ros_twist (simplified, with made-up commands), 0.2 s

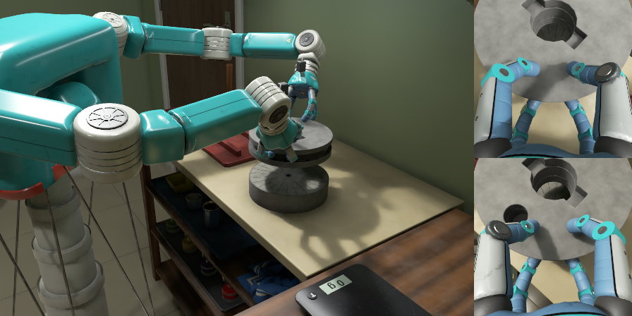R 556 107 929, 3 70 -72, 68 -54 -50, 44, tips 0 -29 123, 29 0 123, 0 28 123, -28 0 123. L 564 276 929, -3 -69 -72, -72 -49 50, 43, tips 0 29 123, 28 0 123, 0 -28 123, -27 0 123. Base. Camera 706 -781 1342, -25 86 -44, 96 27 -2

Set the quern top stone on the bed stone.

right_twist: {linear: {x: 0.000, y: 0.006, z: -0.106}, angular: {x: 0.00, y: 0.00, z: 0.00}}
right_gripper: {position: 0.028}
right_thumb: {thumb_x: 0.000, thumb_y: 0.000, thumb_z: 0.000}
right_index: {index_x: 0.000, index_y: 0.000, index_z: 0.000}
right_middle: {middle_x: 0.000, middle_y: 0.000, middle_z: 0.000}
right_ring: {ring_x: 0.000, ring_y: 0.000, ring_z: 0.000}
left_twist: {linear: {x: -0.002, y: 0.004, z: -0.105}, angular: {x: 0.00, y: 0.00, z: 0.00}}
left_gripper: {position: 0.028}
left_thumb: {thumb_x: 0.000, thumb_y: 0.000, thumb_z: 0.000}
left_index: {index_x: 0.000, index_y: 0.000, index_z: 0.000}
left_middle: {middle_x: 0.000, middle_y: 0.000, middle_z: 0.000}
left_ring: {ring_x: 0.000, ring_y: 0.000, ring_z: 0.000}
cmd_vel: {linear: {x: 0.000, y: 0.000}, angular: {z: 0.00}}
